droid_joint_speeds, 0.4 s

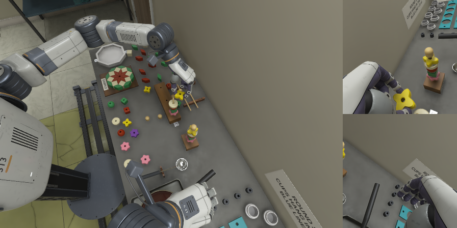R joints 101 52 -81 107 -104 78 -136, 575 -199 278, 0 0 -100, 98 20 0, 70, tips 15 5 124, 21 89 126, 4 90 126, -12 90 121, -28 92 108. L joints 84 45 -72 84 95 -65 9, 634 167 212, -14 -22 -96, -84 55 0, 14, tips 15 -25 124, 16 -64 125, 7 -45 64, -10 -42 58, -21 -42 52. Torso joints 662. Camera 536 -194 773, 7 44 -89, 98 -18 -1

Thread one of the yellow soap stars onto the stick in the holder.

[0.00, 0.00, 0.00, 0.00, 0.00, 0.00, 0.00, 0.27, 0.000, 0.000, 0.000, 0.000, 0.000, 0.000, 0.000, 0.000, 0.000, 0.000, 0.000, 0.000, 0.000, 0.000, 0.000, 0.00, 0.02, 0.00, 0.04, -0.01, 0.00, 0.01, 1.00, 0.000, 0.015, 0.003, 0.001, -0.014, 0.005, 0.000, 0.003, 0.003, 0.000, 0.000, 0.000, -0.001, 0.003, 0.005, 0.000]
